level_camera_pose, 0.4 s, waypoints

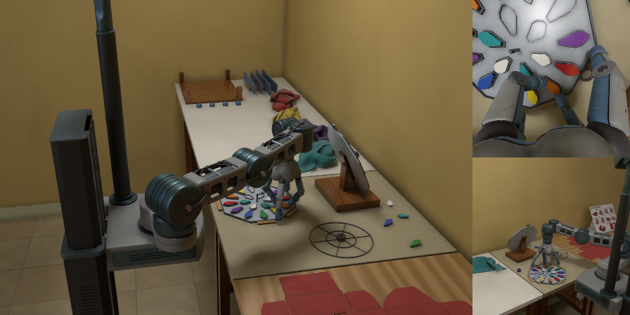R 157 857 1511, 0 100 1, 97 0 -23, 29, tips 0 -23 156, 97 0 156, 0 25 156, -97 0 156. Base. Camera 884, 0 42 91, 100 0 0
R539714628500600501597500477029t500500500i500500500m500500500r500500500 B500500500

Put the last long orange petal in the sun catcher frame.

R540709627500600501597500475039t500494501i523500485m500505502r477500485
